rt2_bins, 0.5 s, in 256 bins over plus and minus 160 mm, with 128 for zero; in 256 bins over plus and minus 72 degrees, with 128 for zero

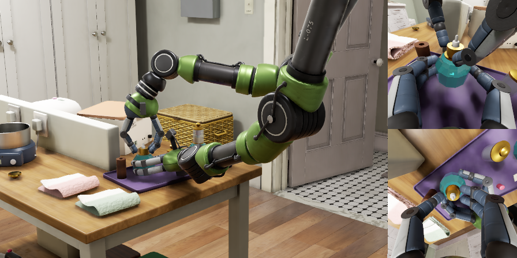R 645 -92 78, 0 0 -100, -84 -54 0, 29, tips 0 -24 145, 12 22 146, -12 22 146. L 642 -94 33, 96 -16 -24, -17 -99 0, 55, tips 0 37 145, 12 -35 147, -12 -35 146. Base. Camera -58 1262 532, 37 -89 -26, -93 -37 -1

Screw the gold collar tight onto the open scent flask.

0 127 128 145 128 128 128 194 128 128 128 128 129 128 128 129 128 123 129 129 128 128 128 130 128 145 131 128 113 130 128 112 130 128 128 128
